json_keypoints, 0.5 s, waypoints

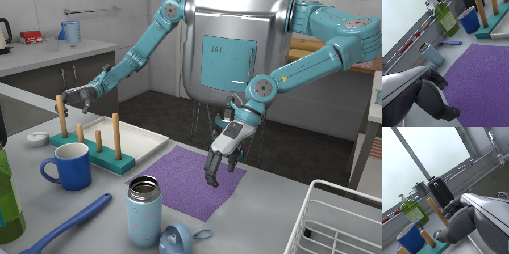R 543 -353 103, 75 62 -22, 65 -76 6, 40, tips 15 20 125, 21 74 125, 4 74 125. L 593 136 51, 0 0 -100, -94 34 0, 60, tips 15 -9 125, 21 -85 125, 4 -84 125. Base. Camera 1188 282 479, -83 -33 -45, -38 92 4
{"right": {"points": [453.4, -427.7, 129.0, 524.1, -330.1, 101.2, 562.8, -375.4, 104.6], "thumb": [14.7, 19.5, 124.6], "index": [21.1, 74.0, 125.2], "middle": [4.0, 74.3, 125.5]}, "left": {"points": [593.2, 135.6, 171.1, 555.5, 149.7, 51.2, 630.8, 122.1, 51.0], "thumb": [15.2, -9.3, 124.5], "index": [21.1, -84.5, 125.5], "middle": [4.1, -84.3, 125.4]}, "base": [0.0, 0.0, 0.000]}

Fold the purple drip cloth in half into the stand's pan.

{"right": {"points": [474.2, -299.3, 166.0, 501.8, -206.7, 84.3, 568.8, -249.1, 98.6], "thumb": [14.7, 8.8, 124.6], "index": [21.1, 84.3, 125.2], "middle": [4.0, 84.6, 125.5]}, "left": {"points": [593.0, 134.9, 170.5, 555.6, 148.6, 50.5, 630.7, 120.9, 50.6], "thumb": [15.4, -9.0, 124.5], "index": [21.1, -84.4, 124.7], "middle": [4.1, -83.7, 125.3]}}
